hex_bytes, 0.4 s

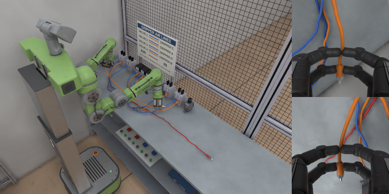R 96 1127 1102, 6 96 -29, 14 28 95, 0, tips 18 -8 128, 18 7 129, -18 10 128, -18 -12 129. L -342 1107 1593, -27 96 10, -96 -27 -3, 0, tips 19 8 129, 18 -6 129, -18 -12 129, -18 11 128. Base. Camera 1217, 0 68 73, 100 -1 0

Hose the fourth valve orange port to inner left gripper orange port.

7F7816804800800800FFF8008008008008008008008008008008008007EE7F080C800800800FFF800800800800800800800800800800800800879807800
